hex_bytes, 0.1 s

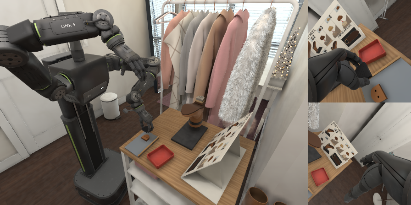R -83 234 571, 0 100 0, 90 0 -43, 81, tips 13 -10 103, 18 89 104, 3 90 105, -11 90 102, -24 88 86. L -54 632 713, 0 100 1, -81 -1 59, 34, tips 14 -16 105, 22 -63 105, 7 -63 105, -8 -35 47, -18 -35 42. Base. Camera 761, -1 53 85, 100 1 0

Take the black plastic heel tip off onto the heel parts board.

8008008008008008000008008008008008008008008008008008008008008008008AF8538D6800800800C42800800800800800800800800800800800800800800800800800800
